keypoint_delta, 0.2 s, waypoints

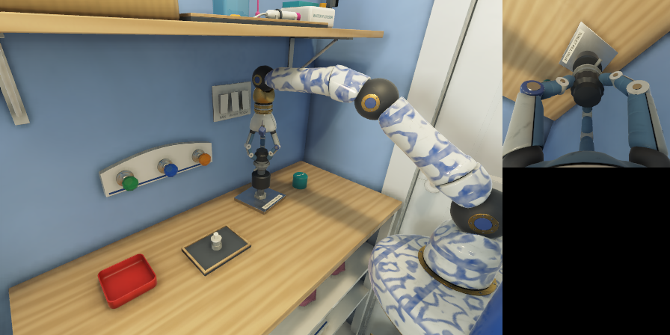R 44 367 833, 1 100 0, -83 1 56, 42, tips 0 -27 145, 26 14 145, -25 16 146. Camera 552, 1 45 89, 100 -2 0

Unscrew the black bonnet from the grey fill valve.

R502496502496500529505501471t500538475i454474460m546472458
